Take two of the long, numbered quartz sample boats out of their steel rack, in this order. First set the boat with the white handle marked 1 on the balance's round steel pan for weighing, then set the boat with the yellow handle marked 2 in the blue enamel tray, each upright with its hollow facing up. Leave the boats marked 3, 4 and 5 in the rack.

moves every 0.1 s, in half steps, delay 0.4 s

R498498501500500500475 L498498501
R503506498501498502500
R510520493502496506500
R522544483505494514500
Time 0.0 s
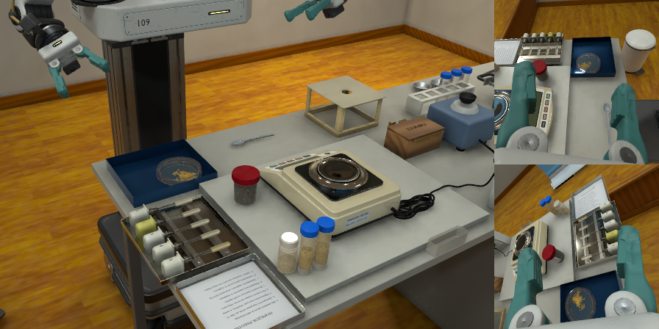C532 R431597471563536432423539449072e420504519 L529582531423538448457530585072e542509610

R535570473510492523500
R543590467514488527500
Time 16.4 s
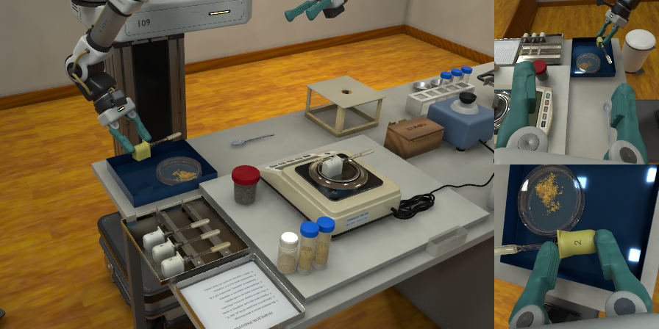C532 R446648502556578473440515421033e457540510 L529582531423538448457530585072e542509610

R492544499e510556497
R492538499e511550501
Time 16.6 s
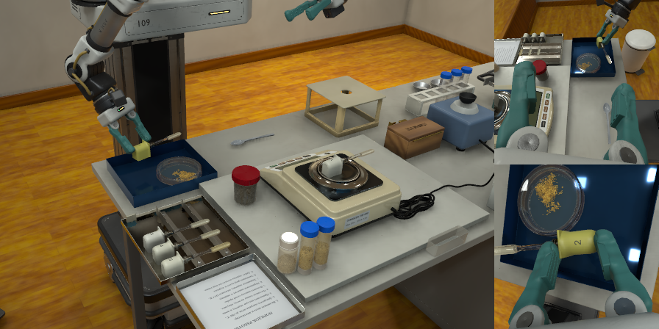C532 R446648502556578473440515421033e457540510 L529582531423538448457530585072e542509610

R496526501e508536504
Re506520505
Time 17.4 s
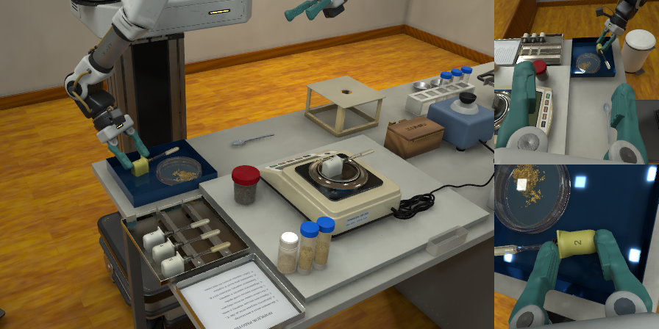C532 R444658501556578473440515421032e461553510 L529582531423538448457530585072e542509610

hold
hold
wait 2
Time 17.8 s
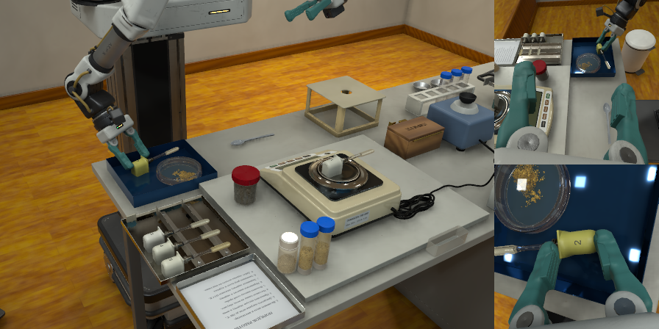C532 R444658501556578473440515421032e461553510 L529582531423538448457530585072e542509610

R498492501
R498482501
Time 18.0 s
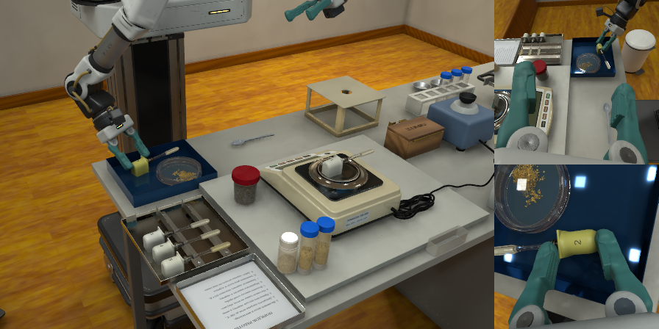C532 R444658501556578473440515421042e461554510 L529582531423538448457530585072e542509610

R496466501
R488448501
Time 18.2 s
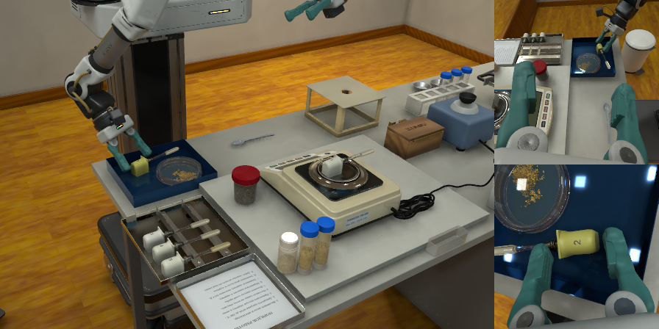C532 R444658501556578473440515421049e461554510 L529582531423538448457530585072e542509610

R477432500
R464422495
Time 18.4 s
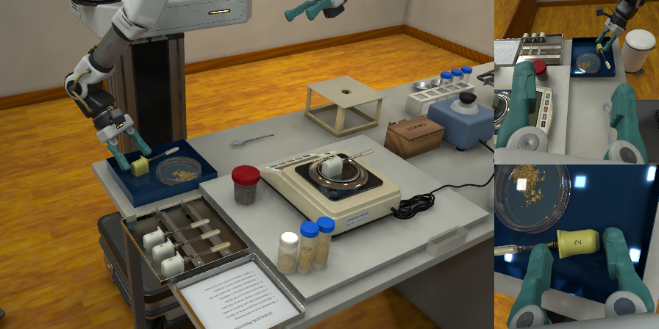C532 R444657501556578473440515421049e461553510 L529582531423538448457530585072e542509610

R450424491
R441434485
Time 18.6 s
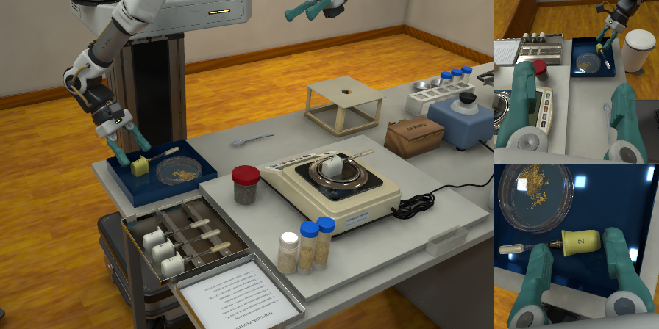C532 R444653501556578473440515421049e461551511 L529582531423538448457530585072e542509610

R445452487
R460470490
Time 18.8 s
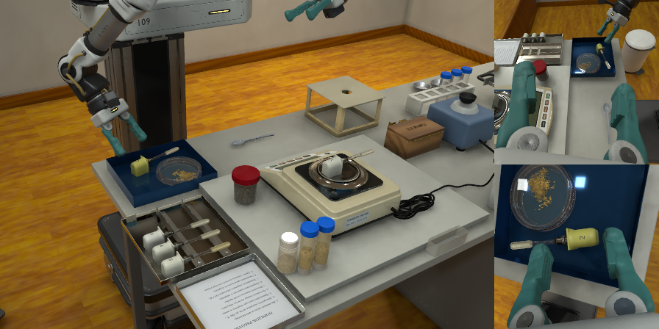C532 R441646501556579473440515421049e461545512 L529582531423538448457530585072e542509610

R475482494
hold
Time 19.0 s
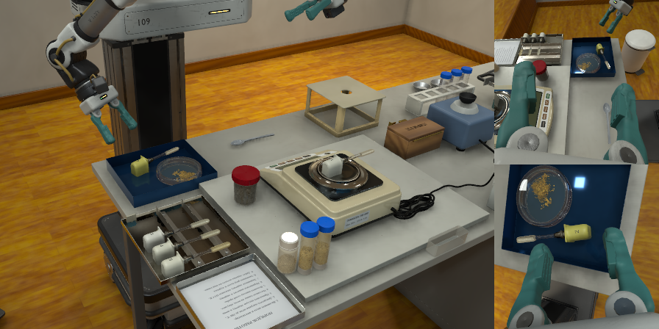C532 R436639500556579473440515421049e460540512 L529582531423538448457530585072e542509610

hold
hold
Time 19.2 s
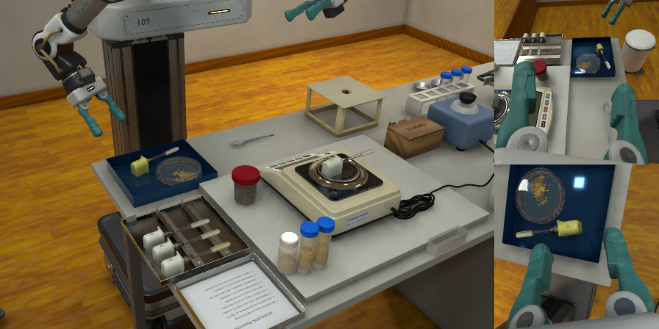C532 R431634499556579473440515421049e458538511 L529582531423538448457530585072e542509610

hold
hold
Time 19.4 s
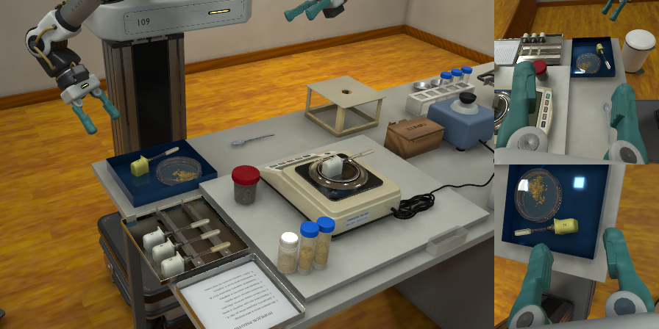C532 R429633498556578473440515421049e456537510 L529582531423538448457530585072e542509610

hold
hold
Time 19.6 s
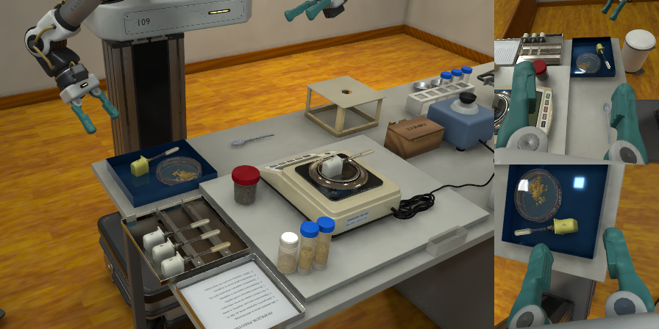C532 R429633498556578473440515421049e456537510 L529582531423538448457530585072e542509610

hold
hold
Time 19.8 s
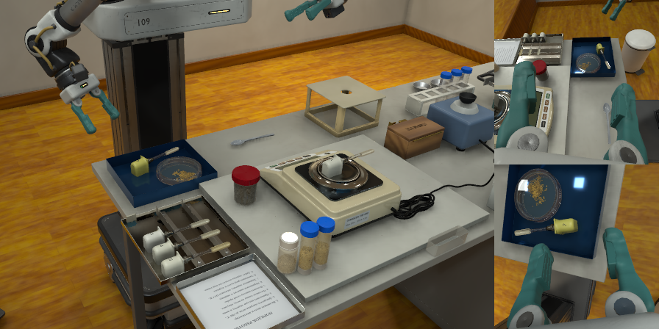C532 R429633498556578473440515421049e456537510 L529582531423538448457530585072e542509610

hold
hold
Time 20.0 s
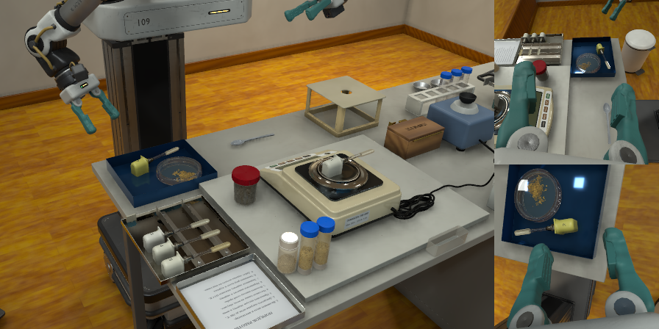C532 R429633498556578473440515421049e456537510 L529582531423538448457530585072e542509610

hold
hold
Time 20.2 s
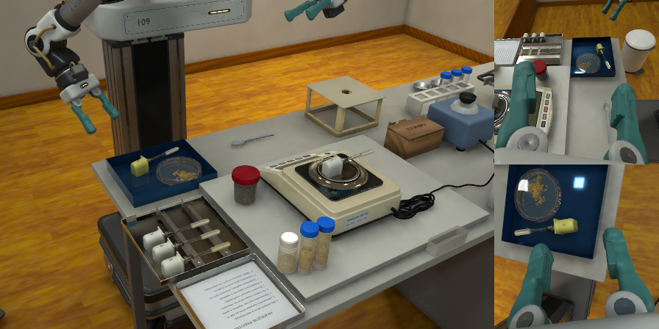C532 R429633498556578473440515421049e456537510 L529582531423538448457530585072e542509610

done
